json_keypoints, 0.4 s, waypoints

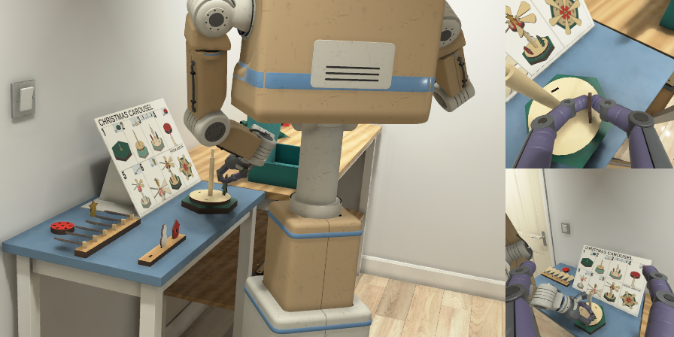R 400 -113 1252, 12 99 -7, 99 -12 -2, 126, tips 0 -74 146, 0 74 147. L 441 98 881, 71 15 -69, 12 -99 -9, 0, tips 0 7 145, 0 -6 146. Base. Camera -1459 659 1467, 91 -31 -27, -30 -95 7
{"right": {"points": [385.6, -231.7, 1260.8, 327.4, -104.1, 1253.9, 472.4, -121.7, 1250.9], "thumb": [0.0, -74.4, 146.1], "index": [0.0, 73.6, 146.7]}, "left": {"points": [356.0, 79.6, 964.1, 441.8, 87.8, 880.0, 439.3, 107.6, 881.9], "thumb": [0.0, 7.4, 144.8], "index": [0.0, -6.4, 145.8]}, "base": [0.0, 0.0, 0.000]}

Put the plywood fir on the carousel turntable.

{"right": {"points": [385.6, -232.0, 1260.8, 327.4, -104.3, 1253.8, 472.4, -122.0, 1250.9]}, "left": {"points": [355.7, 88.9, 960.2, 442.2, 92.3, 876.4, 439.8, 112.1, 877.1], "thumb": [0.0, -15.4, 130.6], "index": [0.0, 28.1, 121.4]}, "base": [0.0, 0.2, 0.000]}
